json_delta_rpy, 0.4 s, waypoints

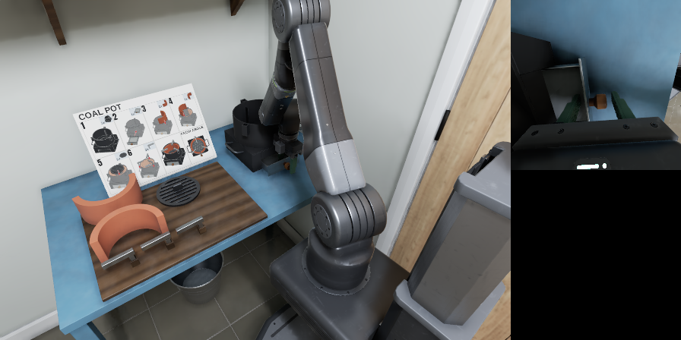R 463 -207 789, 0 1 -100, -100 8 0, 57. Base. Camera -175 407 1473, 63 -46 -62, -61 -79 -3

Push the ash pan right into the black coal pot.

{"arm": {"position": {"x": -5.1, "y": 0.0, "z": 41.1}, "rotation": {"roll": -0.3, "pitch": -0.3, "yaw": 4.9}, "grip": 0.48}, "base": {"forward": -0.2, "left": 0.0, "turn_left": 0.0}}
